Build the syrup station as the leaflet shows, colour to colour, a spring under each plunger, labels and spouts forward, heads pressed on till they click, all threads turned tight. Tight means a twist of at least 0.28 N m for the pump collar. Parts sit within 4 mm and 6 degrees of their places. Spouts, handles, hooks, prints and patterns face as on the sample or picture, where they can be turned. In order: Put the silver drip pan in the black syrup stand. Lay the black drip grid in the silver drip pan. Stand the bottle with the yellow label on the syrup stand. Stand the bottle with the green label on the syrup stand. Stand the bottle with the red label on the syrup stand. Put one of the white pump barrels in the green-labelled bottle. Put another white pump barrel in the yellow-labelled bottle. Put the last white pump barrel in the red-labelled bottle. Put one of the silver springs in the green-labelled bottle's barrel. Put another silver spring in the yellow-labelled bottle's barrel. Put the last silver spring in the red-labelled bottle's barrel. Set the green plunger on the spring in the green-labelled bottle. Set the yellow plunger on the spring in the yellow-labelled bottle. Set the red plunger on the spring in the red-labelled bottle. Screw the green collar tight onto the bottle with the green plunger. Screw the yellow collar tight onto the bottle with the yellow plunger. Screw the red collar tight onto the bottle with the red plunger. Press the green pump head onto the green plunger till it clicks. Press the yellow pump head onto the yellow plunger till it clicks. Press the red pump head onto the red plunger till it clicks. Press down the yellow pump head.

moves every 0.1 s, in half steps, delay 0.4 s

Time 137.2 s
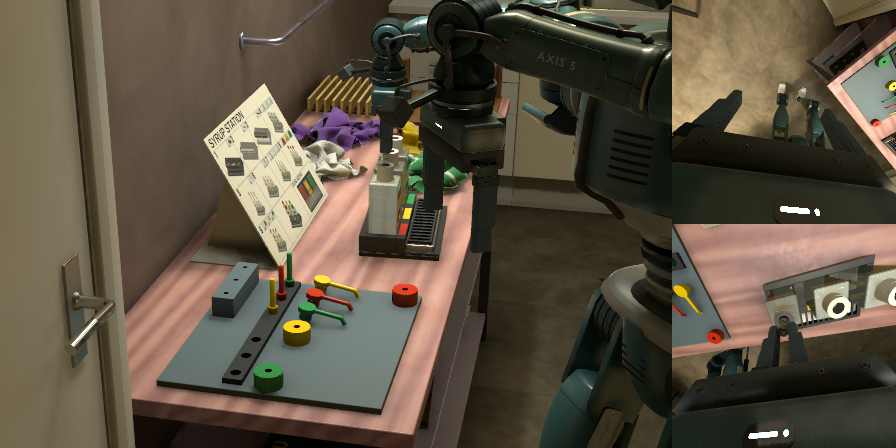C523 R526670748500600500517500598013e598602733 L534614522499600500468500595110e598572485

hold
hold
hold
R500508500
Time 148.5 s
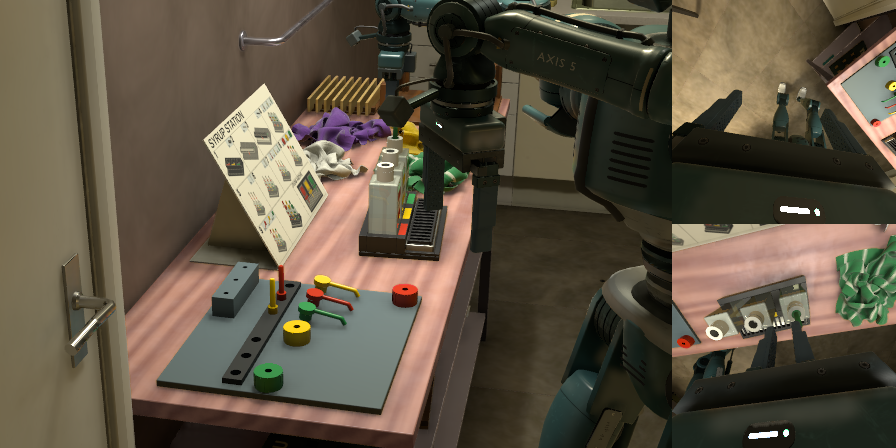C523 R528662780499600500517500598022e587604734 L534614522499600500468500595110e598573485

R453522401
R453524401e476506499
R453524403e466510499
R453524403e460508497
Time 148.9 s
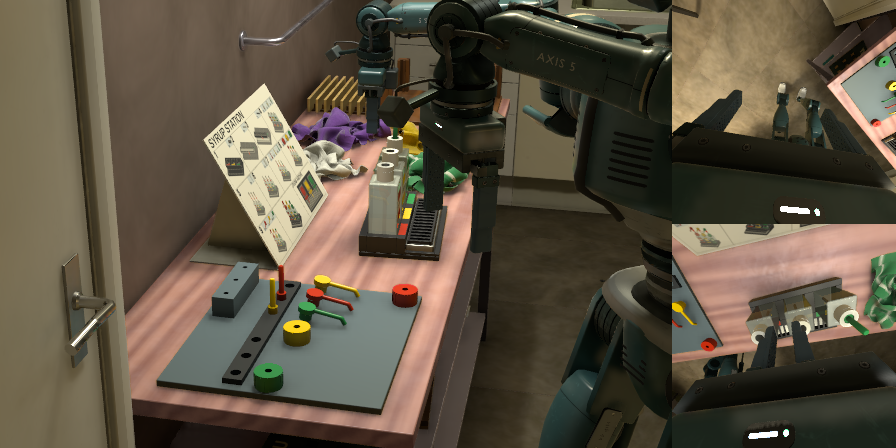C523 R518665759499600500518500598022e588603734 L534614522499600500468500595110e598573485

R453524403e450504495
R455526403e444508492
R453526401498500500500e442510488
R453526405
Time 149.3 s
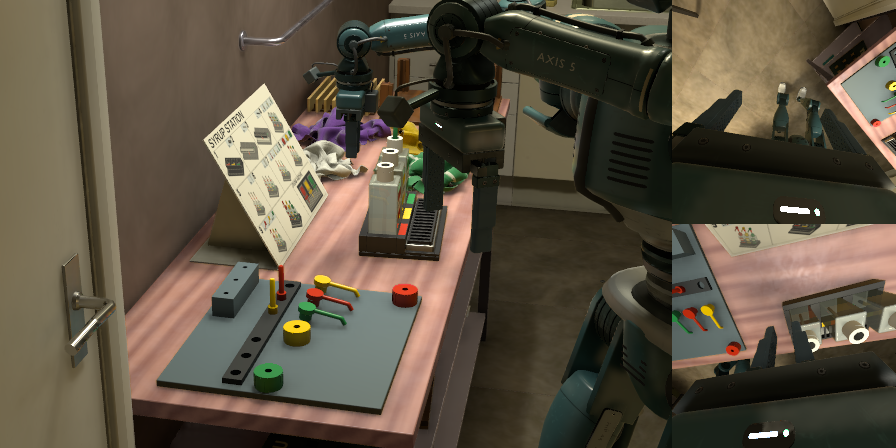C523 R507671737499600500518500598022e581604733 L534613522499600500468500595110e598573485

R453528403
R453528403
R455528403
R455530405
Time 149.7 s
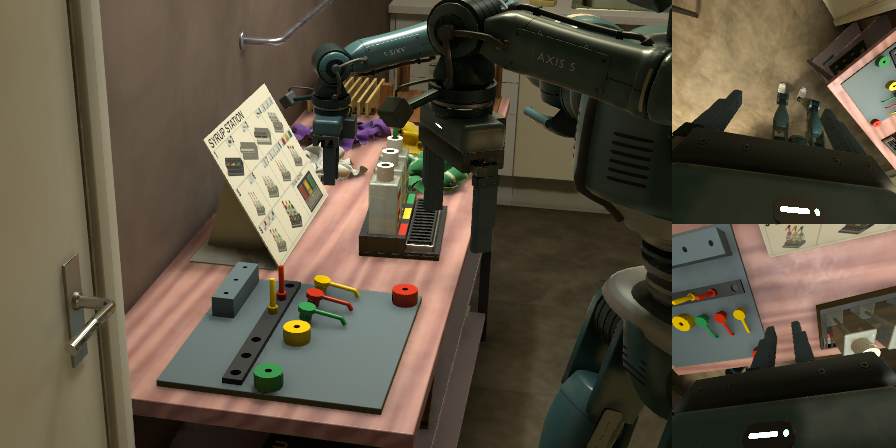C523 R497676716500600500518500598022e569606731 L534614522499600500468500595110e598573485

R455532405
R455534405e423514452
R455538407e424516444
R459538415
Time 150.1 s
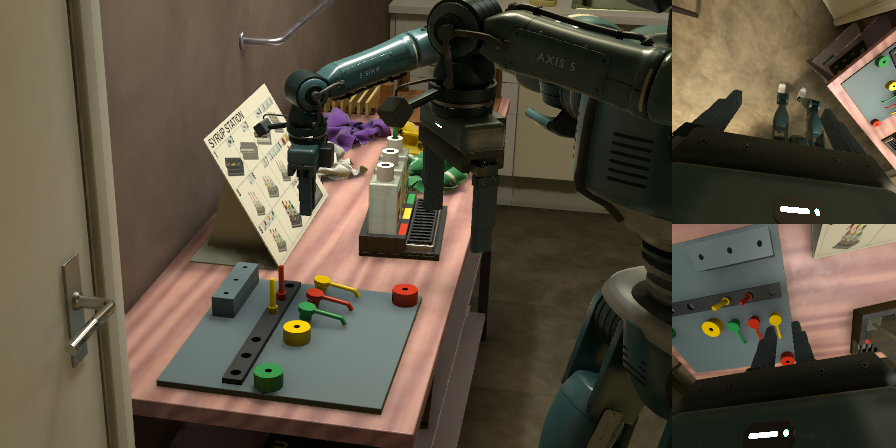C523 R487683695500600500518500598022e553610725 L534614522499600500468500595110e598573485

R472540439
R483532463500502500500
R494518486
R498506496
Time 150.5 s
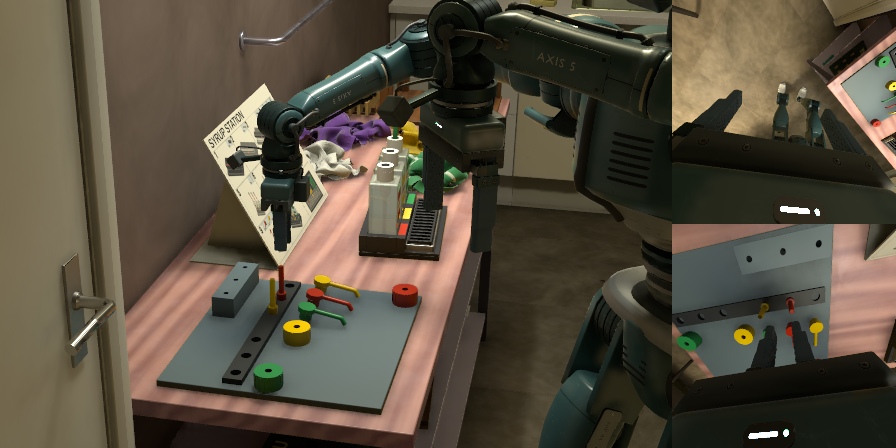C523 R477691675500600500518500598022e537614713 L534614522499600500468500595110e598573485

hold
hold
R500512500
R500528500
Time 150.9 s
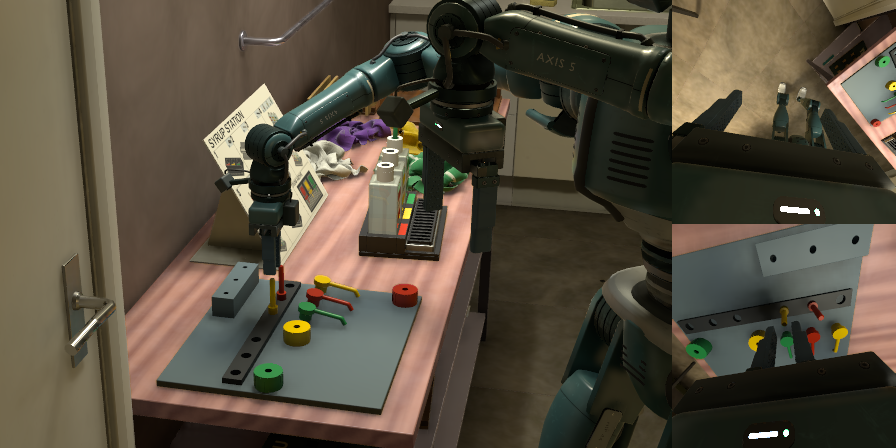C523 R475695670500600500519500598022e534616709 L534614522499600500468500595110e598573485

R500538500
R500540500
R500538500
R500530502
R500516500
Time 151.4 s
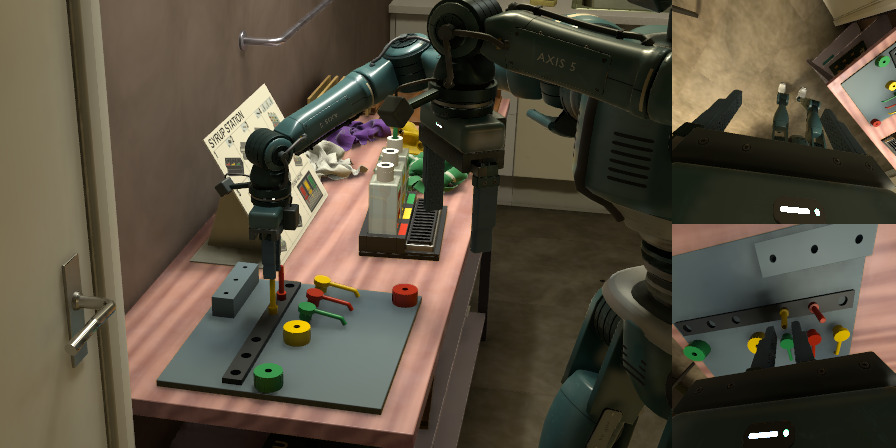C523 R475699670500600500519500598022e533618708 L534614522499600500468500595110e598573485

hold
hold
R500500500500500500486
hold
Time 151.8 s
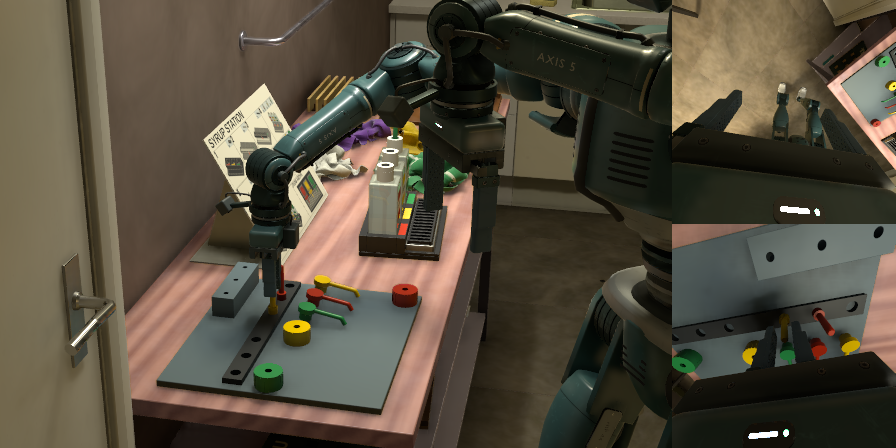C523 R475706670500600500519500598022e532621706 L534614522499600500468500595110e598573485

hold
hold
R500500500500500500497
hold
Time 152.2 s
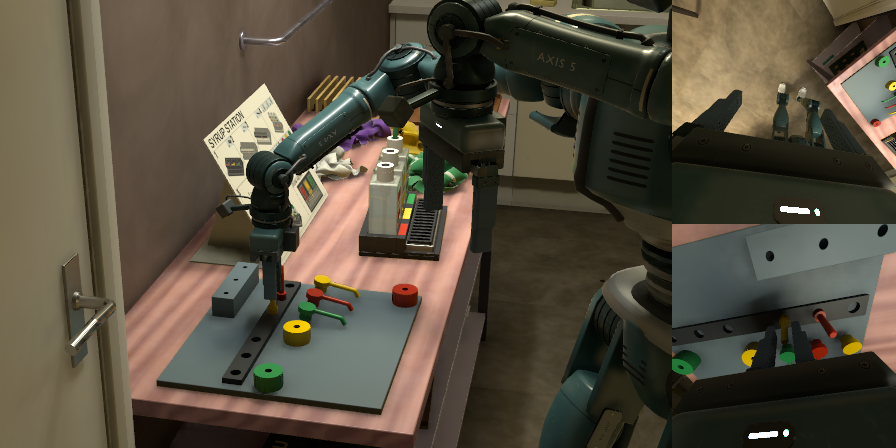C523 R475706670500600500519500598013e532621706 L534614522499600500468500595110e598573485

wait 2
R500480500
R500460502
R500438512
R503424524
R507418544
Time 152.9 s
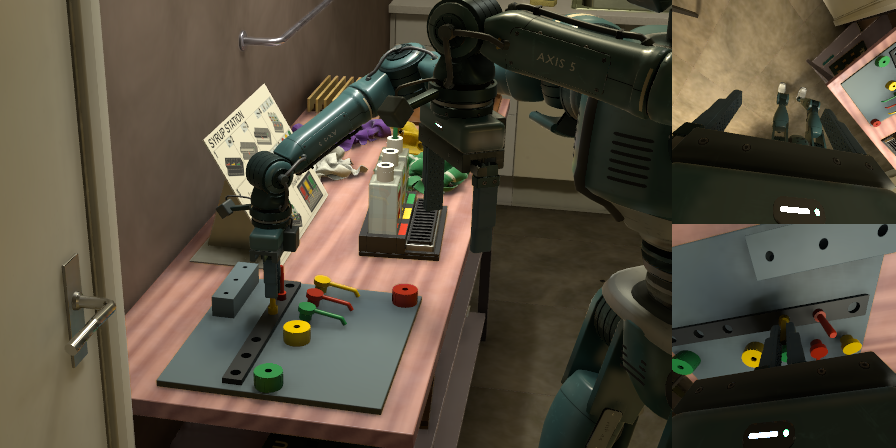C523 R475706670500600500518500598008e532620707 L534614522499600500468500595110e598573485

R510424562
R514434578
R517444587
R523452593
